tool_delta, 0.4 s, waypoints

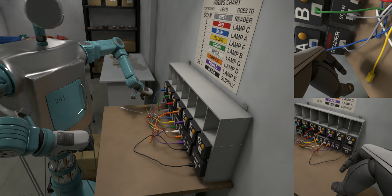R -190 404 430, -5 86 51, 97 -8 23, 16, tips 16 25 125, 15 69 126, 7 44 74. L 13 607 1171, -8 83 55, -99 0 -16, 14, tips 15 -26 124, 15 -68 126, 6 -43 74. Base. Camera 692, 1 46 89, 100 -3 0

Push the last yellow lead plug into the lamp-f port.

R500500500500500500499t500500500i500500500m500499500 L521500530500500500500t500500500i500500500m500500500 B500500500
